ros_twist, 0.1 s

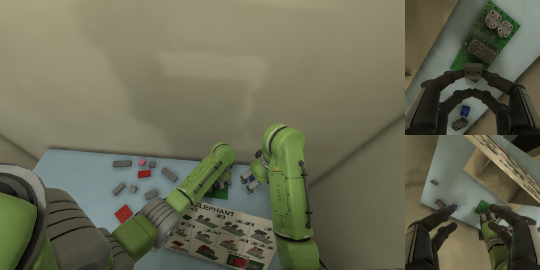R 375 -137 308, 0 0 -100, -55 83 0, 60, tips 18 -38 146, 18 37 147, -18 37 147, -18 -38 147. L 444 -17 92, 0 -6 -100, 83 56 -3, 25, tips 18 21 146, 18 -20 146, -18 -5 141, -18 5 141. Base. Camera 104 12 929, 57 10 -81, 17 -99 0

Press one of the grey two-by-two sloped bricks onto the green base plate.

right_twist: {linear: {x: 0.000, y: 0.000, z: 0.000}, angular: {x: 0.00, y: 0.00, z: 0.00}}
right_gripper: {position: 0.060}
right_thumb: {thumb_x: 0.000, thumb_y: 0.000, thumb_z: 0.000}
right_index: {index_x: 0.000, index_y: 0.000, index_z: 0.000}
right_middle: {middle_x: 0.000, middle_y: 0.000, middle_z: 0.000}
right_ring: {ring_x: 0.000, ring_y: 0.000, ring_z: 0.000}
left_twist: {linear: {x: -0.013, y: -0.047, z: -0.016}, angular: {x: 0.02, y: -0.08, z: -0.70}}
left_gripper: {position: 0.010}
left_thumb: {thumb_x: 0.000, thumb_y: 0.000, thumb_z: 0.000}
left_index: {index_x: 0.000, index_y: 0.000, index_z: 0.000}
left_middle: {middle_x: 0.000, middle_y: 0.000, middle_z: 0.000}
left_ring: {ring_x: 0.000, ring_y: 0.000, ring_z: 0.000}
cmd_vel: {linear: {x: 0.000, y: 0.000}, angular: {z: 0.00}}
